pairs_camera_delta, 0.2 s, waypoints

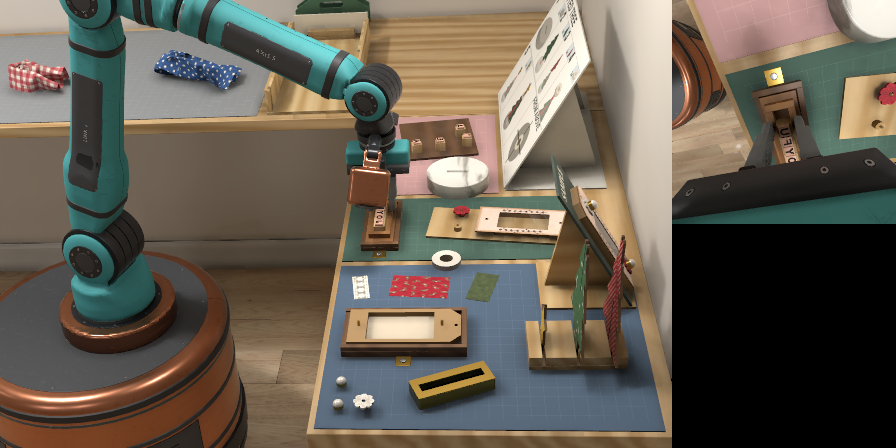R 84 -39 1976, 9 85 53, 99 -2 -13, 29. Camera 1862, -8 -84 -53

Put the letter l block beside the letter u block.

position x=-2 y=-22 z=-2 rotation rx=+0.0 ry=+0.0 rz=+0.0
